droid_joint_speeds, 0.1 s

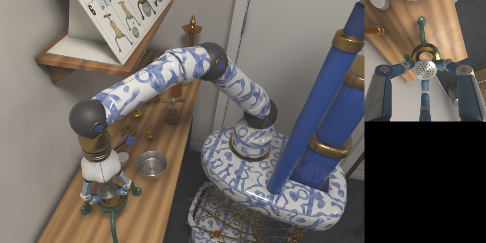R joints -43 38 26 63 -16 82 -68, 359 466 154, 1 0 -100, -70 71 -1, 48, tips 0 -33 146, 28 16 146, -27 16 146. Torso joints 408. Base. Camera 55 754 773, 26 -68 -69, -92 -40 5

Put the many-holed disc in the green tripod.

[0.09, -0.03, 0.02, 0.28, 0.06, -0.26, -0.01, 0.76, 0.000, 0.000, 0.000, 0.000, 0.000, 0.000, 0.000, 0.000, 0.000, 0.000, 0.000, 0.000, 0.00]
